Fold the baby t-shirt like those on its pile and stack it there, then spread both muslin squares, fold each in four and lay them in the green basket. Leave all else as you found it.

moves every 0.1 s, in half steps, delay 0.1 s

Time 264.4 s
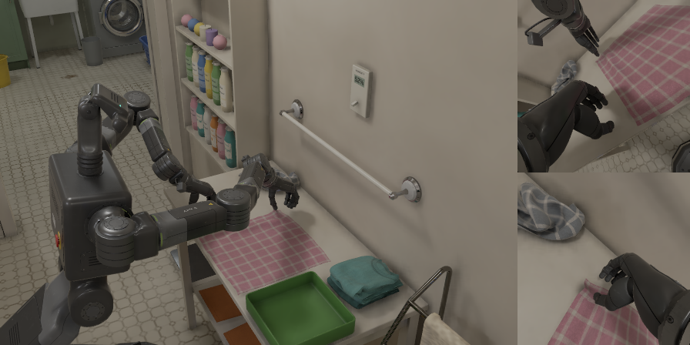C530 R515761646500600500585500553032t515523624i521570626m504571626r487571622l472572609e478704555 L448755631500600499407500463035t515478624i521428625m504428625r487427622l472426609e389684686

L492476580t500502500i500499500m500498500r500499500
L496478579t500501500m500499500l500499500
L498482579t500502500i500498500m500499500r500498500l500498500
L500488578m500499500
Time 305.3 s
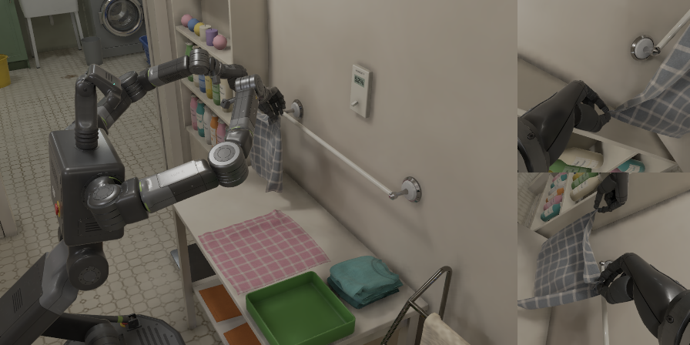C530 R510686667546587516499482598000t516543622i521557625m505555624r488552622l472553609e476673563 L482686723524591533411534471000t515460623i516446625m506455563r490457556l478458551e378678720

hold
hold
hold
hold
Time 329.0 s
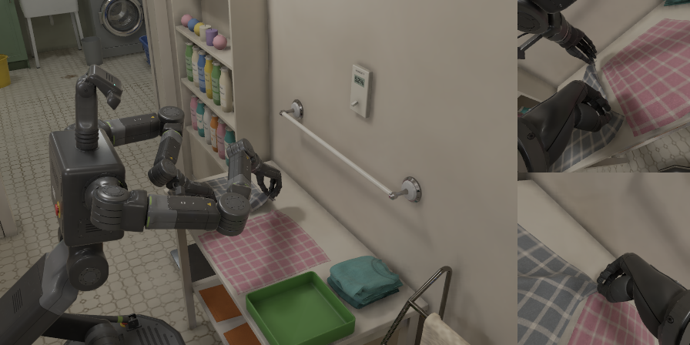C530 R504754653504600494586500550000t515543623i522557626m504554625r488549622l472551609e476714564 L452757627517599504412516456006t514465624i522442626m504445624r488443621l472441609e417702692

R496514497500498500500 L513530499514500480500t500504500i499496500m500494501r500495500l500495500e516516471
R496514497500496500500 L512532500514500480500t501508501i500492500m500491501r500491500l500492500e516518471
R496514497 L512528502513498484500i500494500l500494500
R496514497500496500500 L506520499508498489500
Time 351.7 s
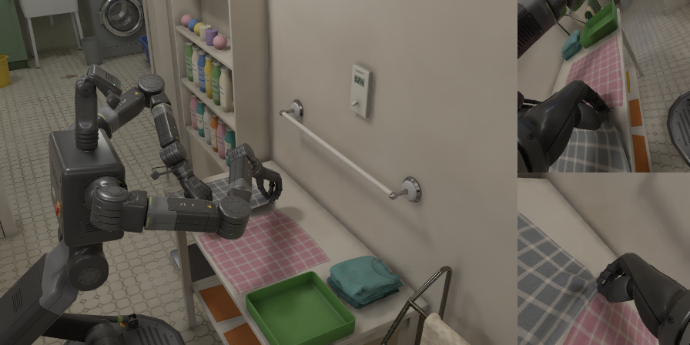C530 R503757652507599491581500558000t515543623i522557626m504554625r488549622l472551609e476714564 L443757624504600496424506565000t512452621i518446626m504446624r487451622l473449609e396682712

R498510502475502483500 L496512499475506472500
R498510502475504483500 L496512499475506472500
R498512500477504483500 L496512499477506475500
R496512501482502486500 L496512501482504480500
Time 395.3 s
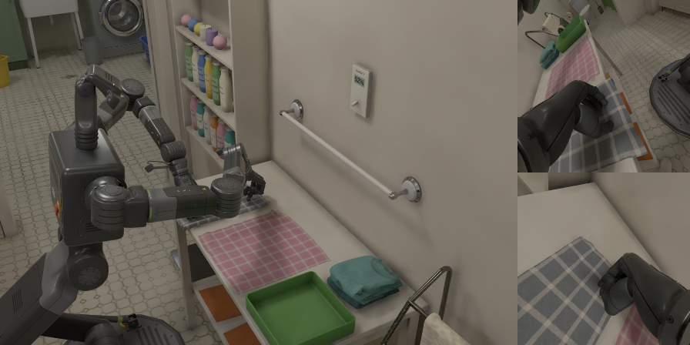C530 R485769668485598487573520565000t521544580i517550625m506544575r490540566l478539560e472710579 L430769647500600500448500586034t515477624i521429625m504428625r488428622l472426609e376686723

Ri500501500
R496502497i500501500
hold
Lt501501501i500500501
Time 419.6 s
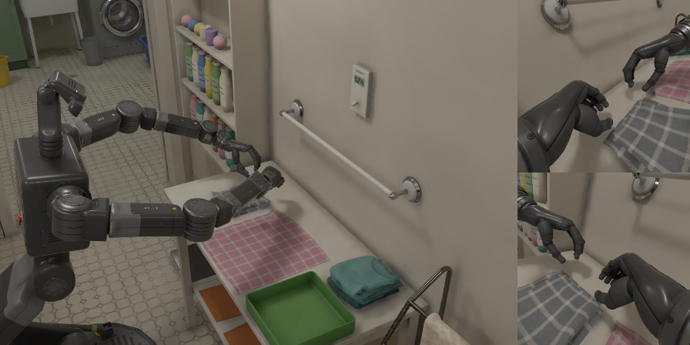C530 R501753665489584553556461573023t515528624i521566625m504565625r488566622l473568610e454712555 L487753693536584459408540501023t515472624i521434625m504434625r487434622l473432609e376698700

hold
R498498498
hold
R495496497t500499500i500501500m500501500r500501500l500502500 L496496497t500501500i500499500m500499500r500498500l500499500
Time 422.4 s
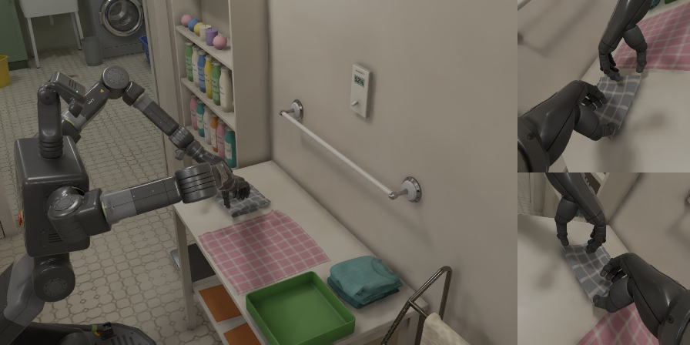C530 R471758649497599515543488589041t514519624i521575625m504575625r488575622l472578610e456678549 L458757673513599492402514516042t515482624i521425625m504425625r487424622l472423609e369664698

hold
R498498500
R500500500 L500500498
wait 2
L498498500
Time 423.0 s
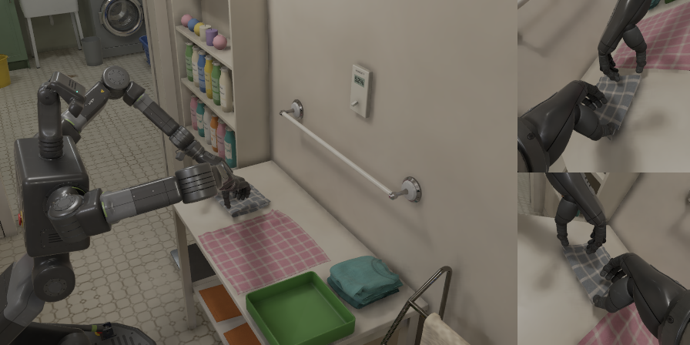C530 R472758649497599515543488589041t514519624i521575625m504575625r488575622l472578610e456679549 L458758673513599492402514516042t515482624i521425625m504425625r487424622l472423609e370665698

hold
R496500497 L496500497
R488514498 L492514490500504500500
R480530500498500498500 L485530483500506502500
R482540500 L489540485497508504500
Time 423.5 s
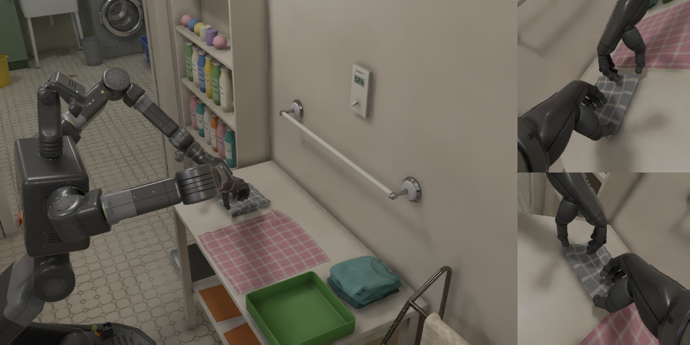C530 R470760649498599515543488589041t514519624i521575625m504575625r488575622l472578610e456680549 L457760672512599492402514517042t515482624i521425625m504425625r487424622l472423609e369666699

R492538498 L495538493498506502500
R499528496 L498526498
R498516498500500498500t501502500i500498500m500498500r500498500l500499500 L498516500t500497500i500502500m500502500r500502500l500502500
R498504500503500496500t501504500i500499500m500499500r500495500l500494500 L500506498498500498500i500501500m500501500
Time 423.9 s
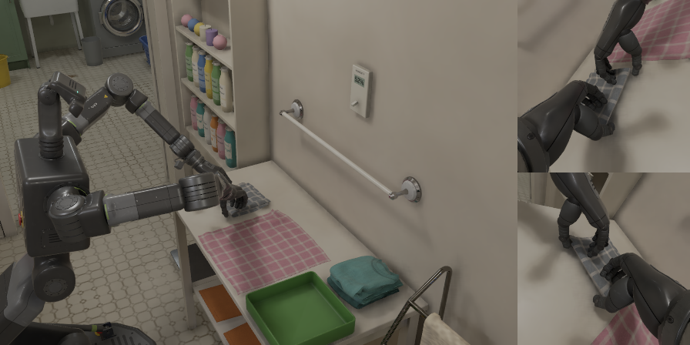C530 R469768649499599514543488589041t515519624i521574625m504575625r488575622l472578610e457687550 L456767671511599491403513520041t515481624i521425625m504425625r487425622l472423609e371673701

R500500498507500497500t501510499i500496500m500498500 L500500498499502494500t501490499i500504500m500502500r500505500l500504500
R502498498507500497500t500503500m500496500l500499500 L500498500500500492500t500497500m500504500
R504498499507500495500t500504499m500498500r500497500l500497500 L502498502500500492500t500495499m500502500r500504500l500504500
R502496498507500495500t501512497i500493499m500495499r500496500l500496500 L502498500497500493500t501485496i500508498m500505499r500504500l500504500
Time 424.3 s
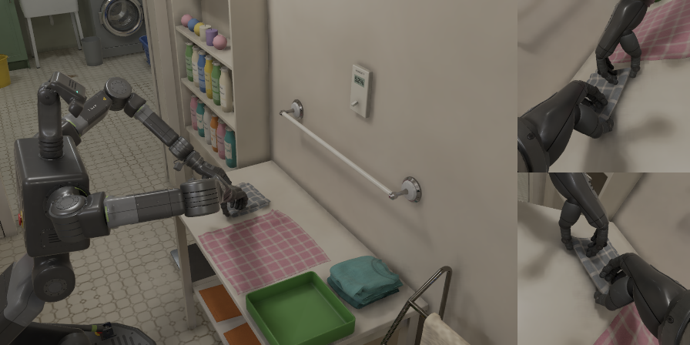C530 R470768649501598518543484589031t515525624i521571625m504572625r488570622l472574610e457689548 L457768671515598490403517520032t515475624i521428625m504428625r487429622l472427609e368677704

R502498498507500497500t500502500i500497500m500496500r500495500 L502498500497500493500t502474492i499514497m500507498l500504500
R502496498509500498500i500497501m500496501l500496500 L502498500498500491500t502475491i499514497m500508498r500503500
R502498498509500496500t499498502i500498501m500496501r500496500l500495500 L500498500500500492500i500510498m500507499r500504500l500504500
R502500498507500495500i500496500m500495500 L500498500500500492500t501490496i500509497m500506499r500505500l500505500
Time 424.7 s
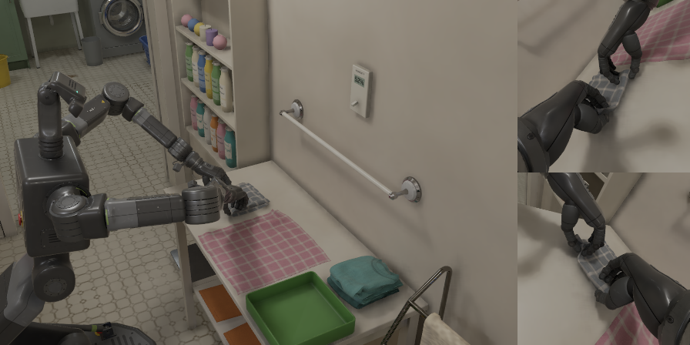C530 R470768649503597523543478588024t515529624i521567625m504567625r488565622l472568610e458693545 L458768671520597488405522520002t517454618i520438623m504436623r487434622l472431609e364683707

R502500500507500497500t500503501i500494500m500494500r500496500l500495499 L502498500498500491500t501489496i500511497m500506499r500505500l501505500
R504500499507500497500t500504500i500495500m500495500 L502500500498500491500m500506499l501504500
R504500499507500495500t500505500i500495500m500495500r500495500l500495500 L502500502498500491500t501488495i500512497r500503500l500503500
R502500498507500495500t499505500i500494500m500494500r500494500l501495500 L502500500499500494500t501487494i499513496m500507498r500503500l500503500
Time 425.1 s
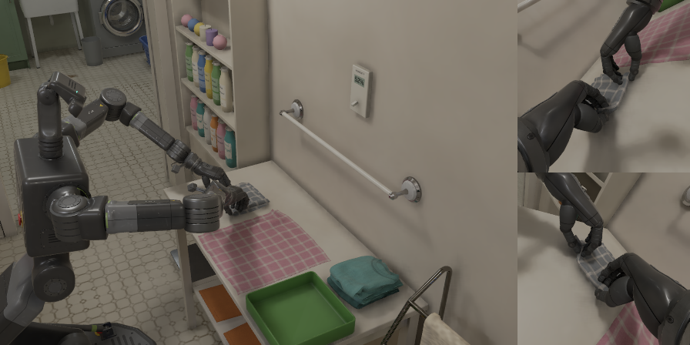C530 R471768650505596527542473587014t516532624i521561626m504561626r488561622l472562609e458698543 L458768672526596487406528520000t517453619i521439624m504439624r487439622l473437609e361690709

R502500500509500498500t499505500i500494500m500494500r500494500l501495500 L502500500499500494500t501486494i499514496r500503500l500503500
R502500498509502498500t499505500i500494500m500494500r500494500l500495500 L502498500498500491500t501485493i499514495m501507498r500503500
R502500498507502497500t500505500i500494500m500494500r500494500l500495500 L500500500498500491500i500515495l500502500
R500498498505500497500t500505500i500493499m500494499r500494499l500495500 L500498500t501484492m501508497r500502500l500502500
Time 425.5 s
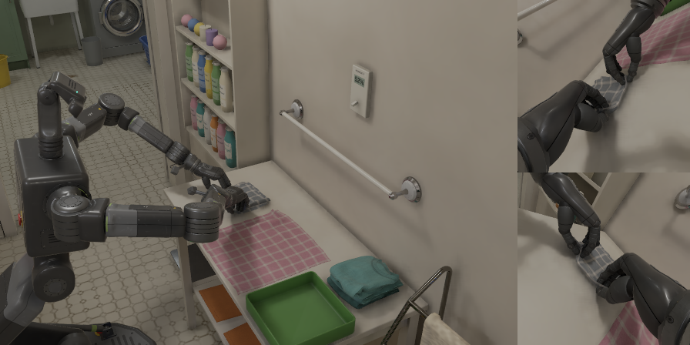C530 R472768650508594533542467585002t515538625i521555626m504554626r488553622l472556609e458703540 L459768672531594486408533520000t517454620i521439625m504440625r487443622l472441609e358695711

Rt500507500i500492498m500493499r500495499l500495500
Rt501512496i499491497m501495498l500496500 Lt501483492i499516494
R500502498t502525490i498485494m501491495 Ll500501500
Rt504536483i497479491m502488493 Li498516494m500508497r500501500
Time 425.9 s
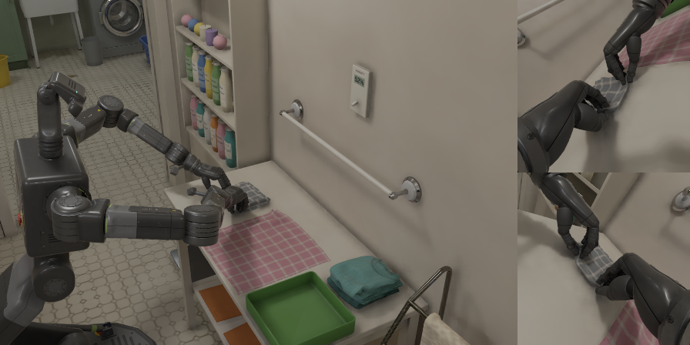C530 R472768650509594534541465584000t515537626i522552626m504552627r488547621l472550609e458705539 L459768672532594486408534520000t518454620i522439625m504440625r487444622l472442609e356697711

Rt504537482m501487493
Lt501482492
Li499517494r500501499l500501500
Rm504488494 Lt501482491m500509496r500502499
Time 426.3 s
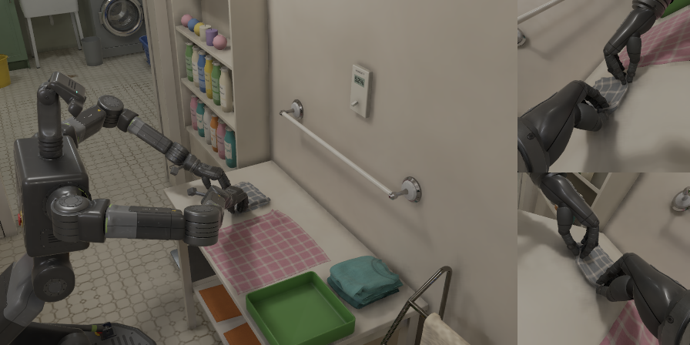C530 R472768651509594534541465584000t515538626i521551626m501552627r488547621l472549609e458705539 L459768672532594486408534520000t517453620i520439625m504440625r487444622l472443609e356697711

R498500498 Lt501482491i500519493l500501500
R500492498e500486508 L500490500l500501500
R500482500 L502480500
R504464503 L506464501t501481490m501510496
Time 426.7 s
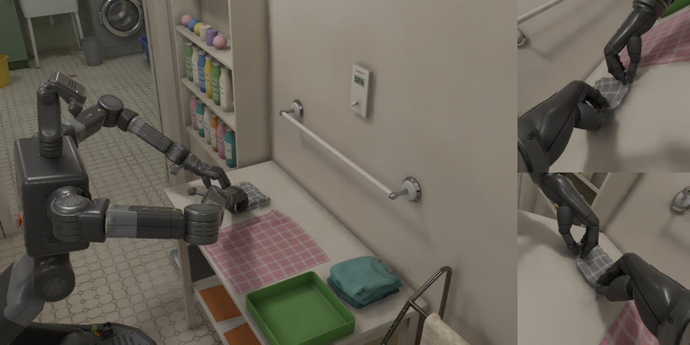C530 R472767650509594534541466584000t515538626i521551626m504552627r488547621l472549609e458704539 L459767672532594486408534520000t518453621i522439626m503441625r487445622l472444609e356697711

R505454503 L507454504r500502500
R513438505 L515438505
R517428508498500502500 L519430506500500502500
R521420508 L525422509l500501500
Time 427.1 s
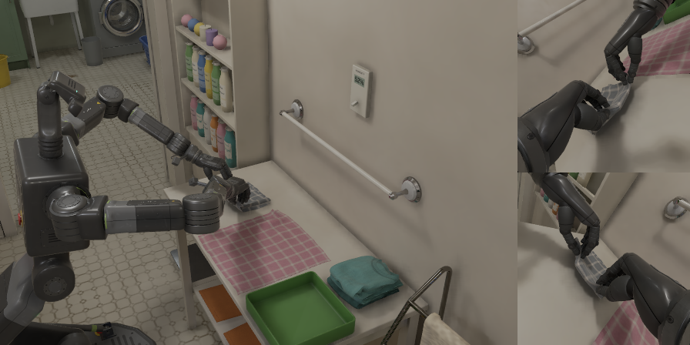C530 R475757652508594534541466584000t515538626i521551626m504553627r488547621l472549609e459696540 L462757673532594486408534520000t518454621i522439626m504441625r487446622l472445609e358687710

R521420508e489410522 L524418511502500502500
R517432506e488424520 L517430508
R509442504 L511442504e516432462
R504454501 L506454501e507460477
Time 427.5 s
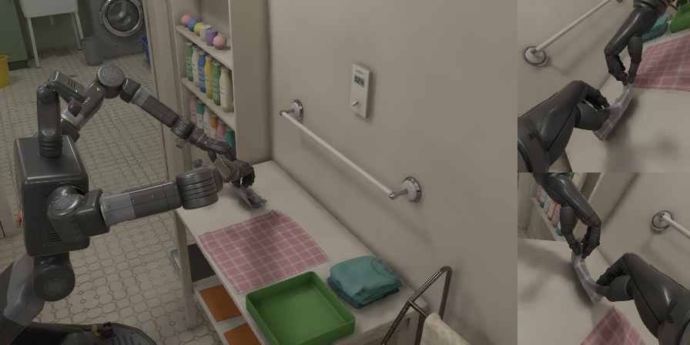C530 R479741654508594533542467585000t515538626i521551626m504553627r488547621l472549609e456676544 L466741676531594486408533520000t518454621i522439626m504441625r487446622l472446609e365662700

R502452500498500500500 L504452501e497468485
R496448499 L498446500e490470490
R491442494 L493442496e483474494
R484438490e488464487 L488436491500498502500e477468493
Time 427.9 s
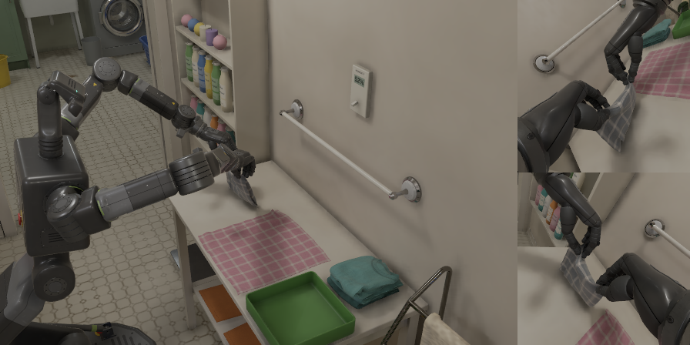C530 R479732654508594532542467585000t515538626i521551626m504553627r488547621l472549609e454669545 L467732676531594486408533520000t518454621i522439626m504441625r487446622l472446609e364657698

R474434486e490470478 L477434485e469464493
R467432483498498502500e487466475 L469430481e460462494
R459438479e484462476 L463438480500500502500e458470497
R459450479 L463450482e462476498
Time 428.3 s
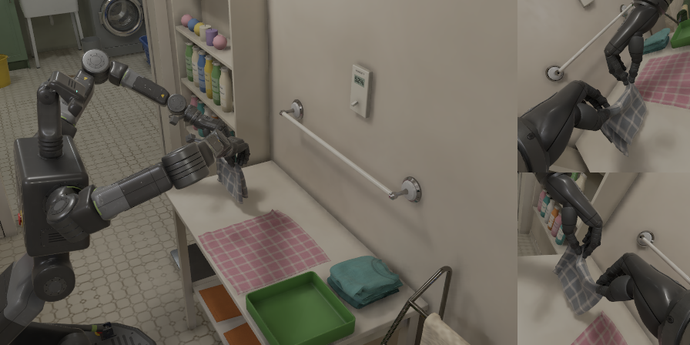C530 R474719651507595532541468585000t515538626i521551626m504553627r488547621l472549609e451661540 L462719673530594487407532519000t518454621i522439626m504441625r487446622l472446609e357649697

R465464482 L468464485e469484502
R474478486 L476478487502500502500e479492502
Le491498502
hold
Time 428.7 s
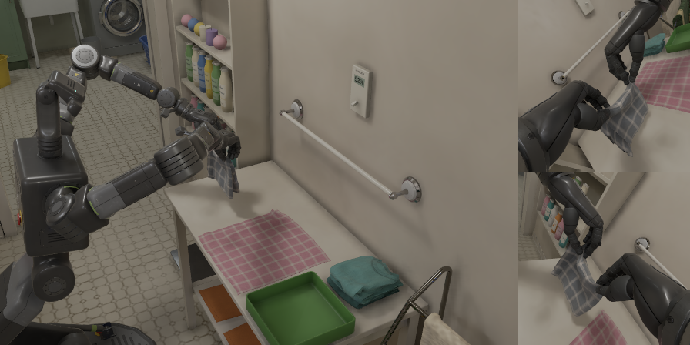C530 R467713648507595531541469586000t515538626i521551626m504553627r488547621l472549609e449655536 L456713671529595487407531520000t518454621i522439626m504441625r487446622l472446609e349645697

R500498498
hold
L496496497
hold
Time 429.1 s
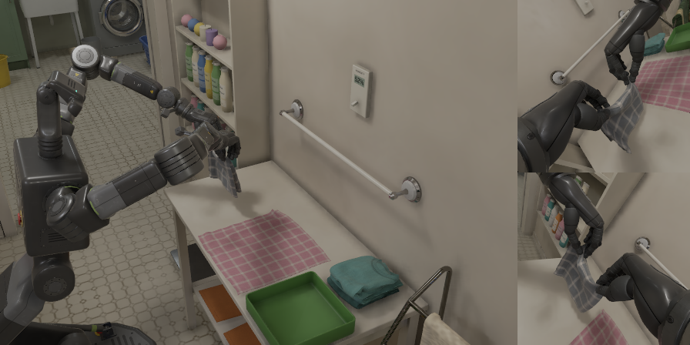C530 R467713648507595531541469586000t515538626i521551626m504553627r488547621l472549609e449655536 L456713671528595487407531520000t518454621i522439626m504441625r487446622l472446609e349645697

hold
R498498498
hold
hold
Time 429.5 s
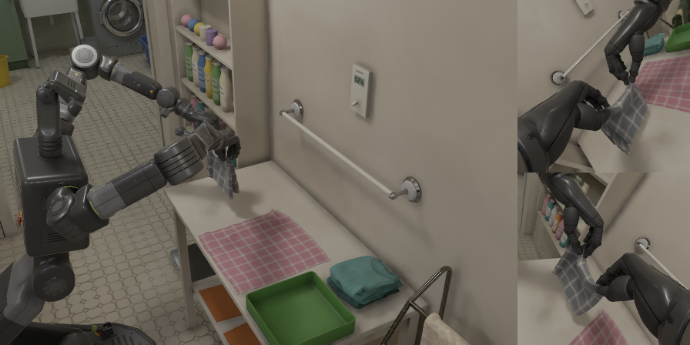C530 R467713648507595531541469586000t515538626i521551626m504553627r488547621l472549609e449655536 L456713671528595487407531520000t518454621i522439626m504441625r487446622l472446609e349645697

hold
hold
hold
hold
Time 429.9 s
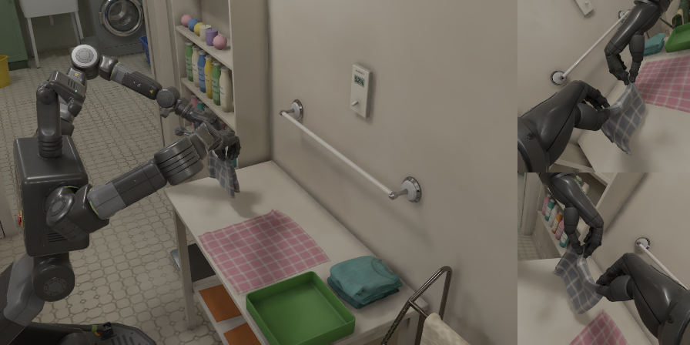C530 R467713648507595531541469586000t515538626i521551626m504553627r488547621l472549609e449655536 L456713671528595487407531520000t518454621i522439626m504441625r487446622l472446609e349645697

hold
hold
hold
hold
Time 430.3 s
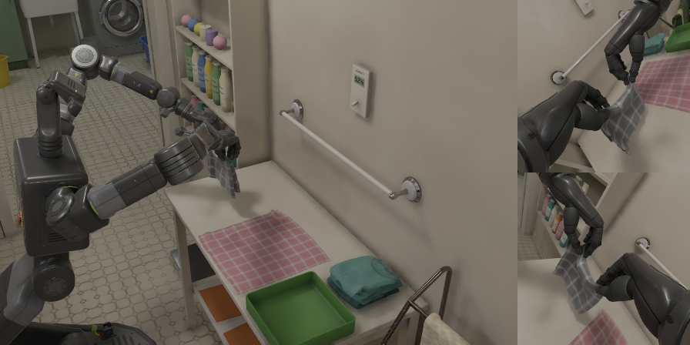C530 R467713648507595531541469586000t515538626i521551626m504553627r488547621l472549609e449655536 L456713671528595487407531520000t518454621i522439626m504441625r487446622l472446609e349645697

hold
hold
hold
hold
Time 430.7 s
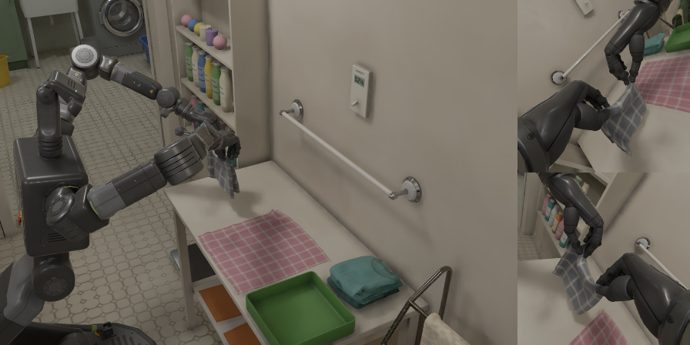C530 R467713648507595531541469586000t515538626i521551626m504553627r488547621l472549609e449655536 L456713671528595487407531520000t518454621i522439626m504441625r487446622l472446609e349645697

hold
hold
hold
hold
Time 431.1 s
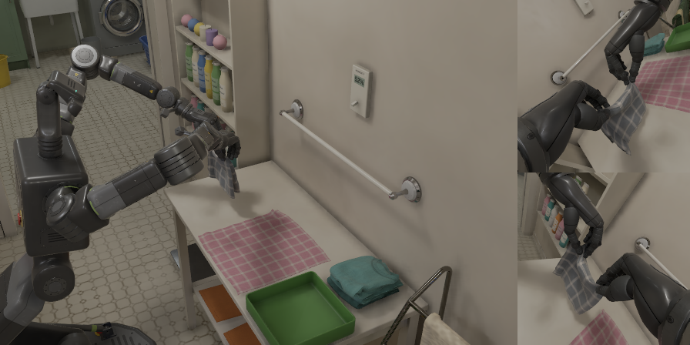C530 R467713648507595531541469586000t515538626i521551626m504553627r488547621l472549609e449655536 L456713671528595487407531520000t518454621i522439626m504441625r487446622l472446609e349645697

hold
hold
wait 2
B500497500
B500489500
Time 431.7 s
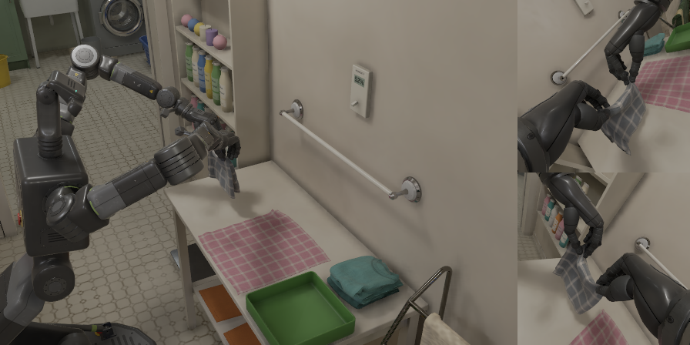C530 R467713648507595531541469586000t515538626i521551626m504553627r488547621l472549609e449655536 L456713671528595487407531520000t518454621i522439626m504441625r487446622l472446609e349645697

B500478500
B500467500
B500458500
B500451501
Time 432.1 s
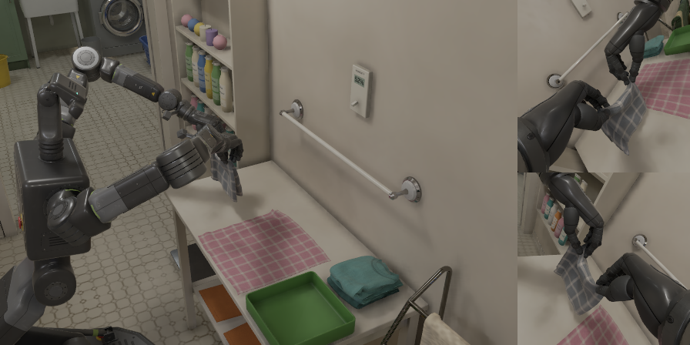C530 R471713641507595531541469586000t515538626i521551626m504553627r488547621l472549609e453655527 L460713664529595487407531520000t518454621i522439626m504441625r487446622l472446609e353645688

B500445501
B500439501
B500435500
B500433500
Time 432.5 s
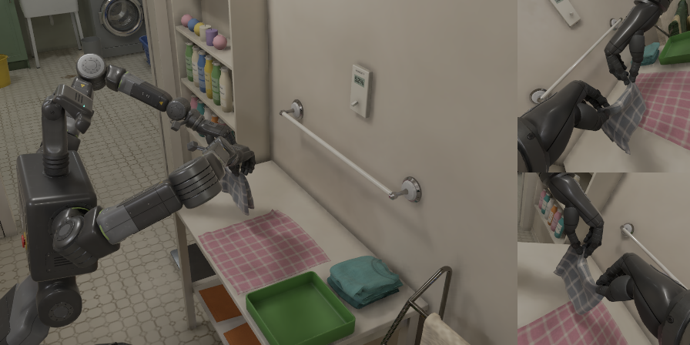C530 R483713617507595531541469586000t515538626i521551626m504553627r488547621l472549609e466655500 L471713639529595487407531519000t518454621i522439626m504441625r487446622l472446609e366645661

B500433501
B500435501
B500438501
B500442500
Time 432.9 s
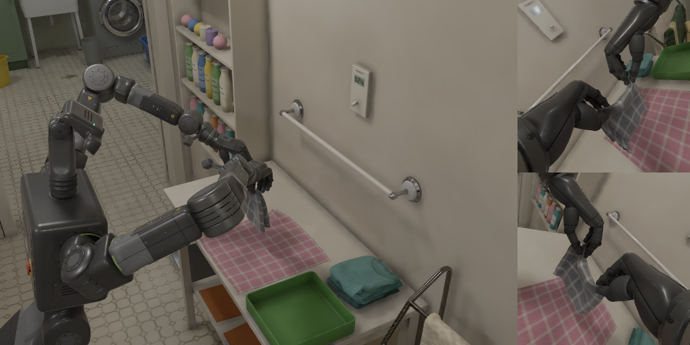C530 R494713593507595531541469586000t515538626i521551626m504553627r488547621l472549609e476655481 L483713615528595487407530519000t518454621i522439626m504441625r487446622l472446609e376645641

B500448500
B500456500
B500464501
B500473501
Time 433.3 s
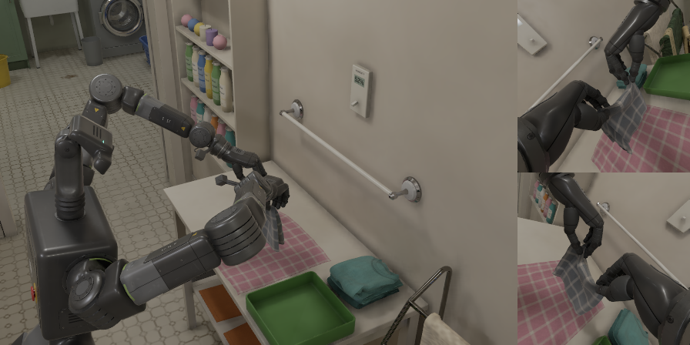C530 R506713570507595532541468586000t515538626i521551626m504553627r488547621l472549609e488655457 L494713593528595488407530519000t518454621i522439626m504441625r487446622l472446609e387645617

B500484500
R495498503498502500500 B500494500
hold
hold
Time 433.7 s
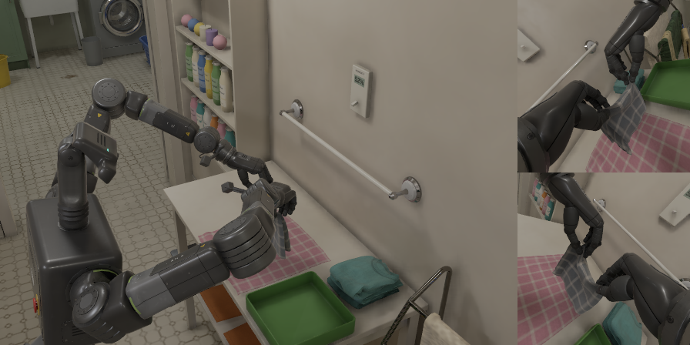C530 R508713565507595531541469586000t515538626i521551626m504553627r488547621l472549609e490654454 L497713588528595487407530519000t518454621i522439626m504441625r487446622l472446609e389645614

hold
hold
hold
hold
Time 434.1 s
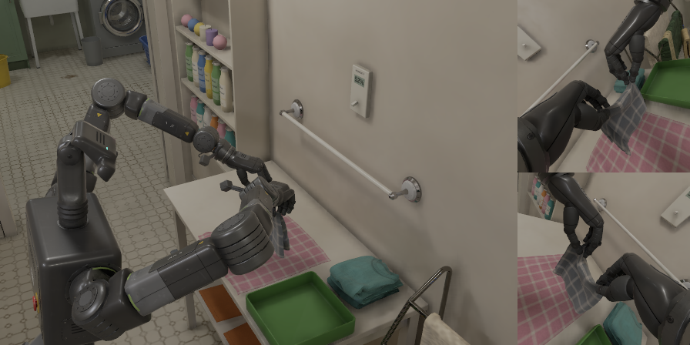C530 R508713566507595531541469586000t515538626i521551626m504553627r488547621l472549609e490654454 L496713588529595487407531519000t518454621i522439626m504441625r487446622l472446609e389645614

hold
L498498500
hold
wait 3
R502498488502498498500 L502498490498500489500
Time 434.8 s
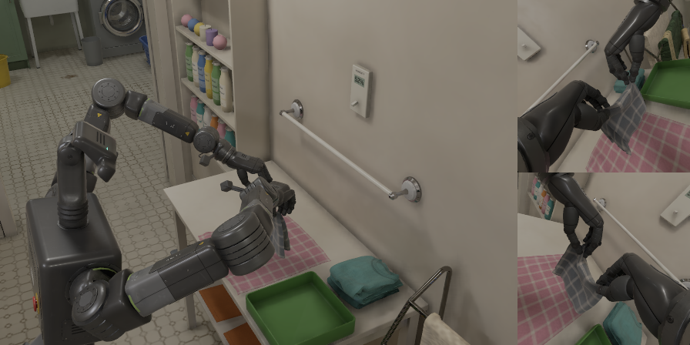C530 R508713566507595531541469586000t515538626i521551626m504553627r488547621l472549609e490654454 L496713588529595487407531519000t518454621i522439626m504441625r487446622l472446609e389645613

R507496477504496499500 L504498482496502481500
R510496471504496499500 L507500477496502481500
R512496472 L511498476497500487500
R512498474504498501500 L514498474498500489500
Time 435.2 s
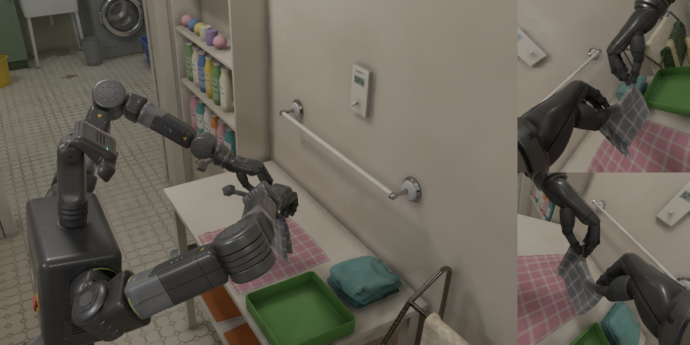C530 R509712562507594533539467586000t515538626i521551626m504552627r488547621l472549609e491656449 L498713585539591485411541519000t518454621i522439626m504441625r487446622l472446609e389647615

R514498472504498501500 L512496472498500489500
R518498461502496500500 L516498461499498487500e524504493
R531496441502494498500e497510444 L529496441499496484500e542504484
R543496421504496499500e499526426 L541498423501494484500e562498468
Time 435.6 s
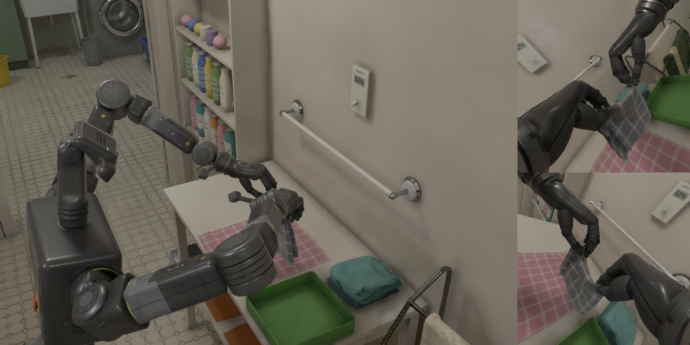C530 R514712553506593535537465586000t515538626i521551626m504552627r488547621l472549609e491658440 L503712577548586484415550517000t518454621i522439626m504441625r487446622l472446609e395646612

R551496411502496500500e501548415 L549498410502492488500t501480490e575490452
R554498407500494500500e503564417 L554498405503492495500e580490441
R554500409500494500500e499566424 L556498407504492499500e579492433
R551502413e495560436 L553500413505492503500i498519493e572494427
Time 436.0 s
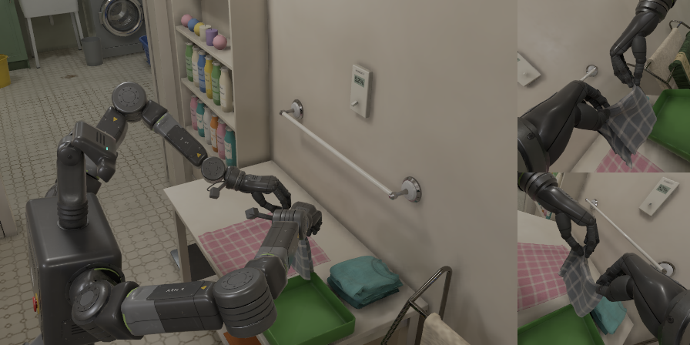C530 R526712535505593537534464587000t515538626i521551626m504552627r488547621l472549609e491669422 L515712558552584489417554514000t518453621i522439626m504441626r487446622l472446609e411644600

R547502420498498502500e492546449 L547500420505494505500e565494424
R543502429496498501500e491534463 L544502427504498509500e556496426
R537502438494498501500 L540502437504500511500e547498430
R531510449 L531508449501500513500e538500436
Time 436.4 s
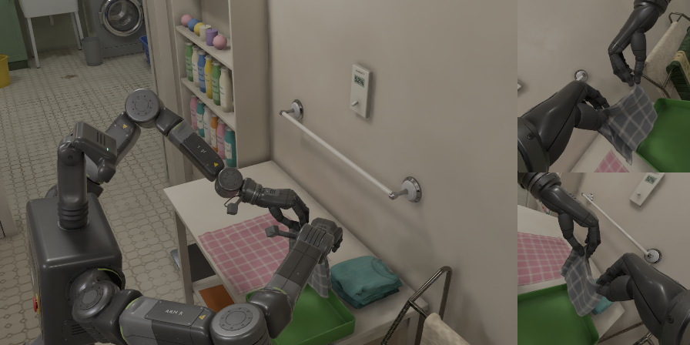C530 R536713519503594535534466588000t515538626i521551626m504552627r488547621l472549609e489676413 L524714542547588493413547514000t518454621i521439626m504441625r487446622l472446609e423642585

R524514462494500501500 L525510460501500515500e531498439
R515518475494500501500 L518514473501500515500e525500446
R509520486494500501500 L511520484501500513500e522502452
R506526493 L506526493503500513500e518502453
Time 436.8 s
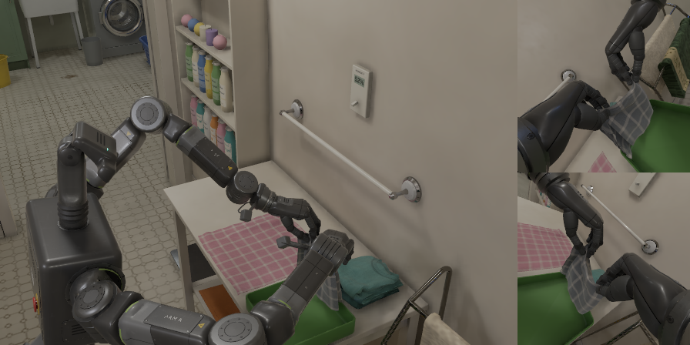C530 R540718513502595531534470589000t515538626i521551626m504552627r488547621l472549609e488679412 L529718536538592494409538514000t518454621i521439626m504441625r487447622l472446609e428642573

R502524498496500501500 L502526498503500515500e515498448
R500530502496500501500 L502528500501500515500e515500448
R499536504496500501500 L504534503501498513500e519510459
R499534504496500501500 L502532502502498509500e517516479
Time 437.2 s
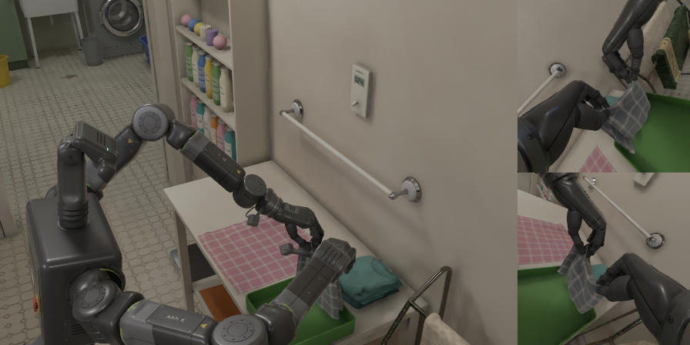C530 R541723513502596529534472590000t515538626i521551626m504552627r488547621l472549609e489680412 L530723536529596495406529515000t518454621i521439626m504442625r487447622l472446609e430642566

R500516502 L500518502501500504500e510512492
Le503504496
Le501500496
Le501500496
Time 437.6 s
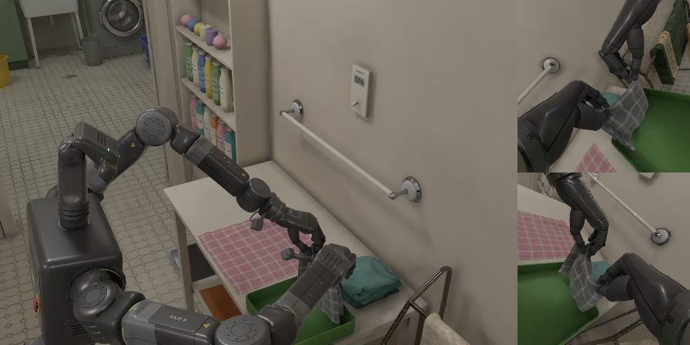C530 R541727513501596527534474590000t515538626i521551626m504552627r488547621l472549609e490681413 L530727536526596496405526515000t518454621i521439626m504442625r487447622l472446609e432644564

L496498501e503502496
Le503502496
Le503502495
Le503502495
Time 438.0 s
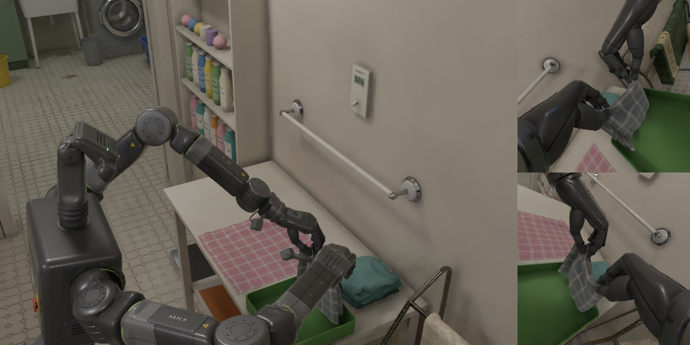C530 R541727513501596527535474590000t515538626i521551626m504552627r488547621l472549609e490681413 L530727536526597496405526515000t518454621i521439626m504442625r487447622l472446609e432644564

hold
hold
hold
hold
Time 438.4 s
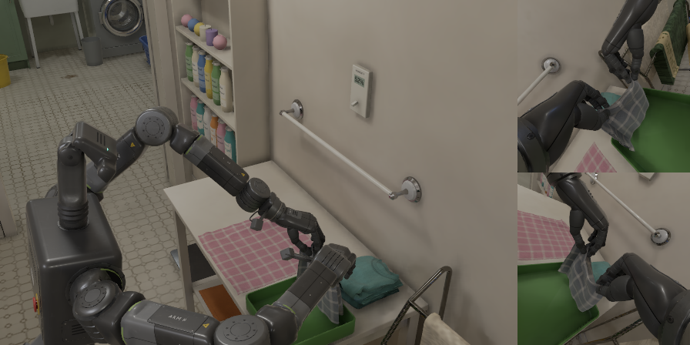C530 R541727513501596527535474590000t515538626i521551626m504552627r488547621l472549609e490681413 L530727536526597496405526515000t518454621i521439626m504442625r487447622l472446609e432644564

hold
hold
hold
R509496506 L507498506e508510500
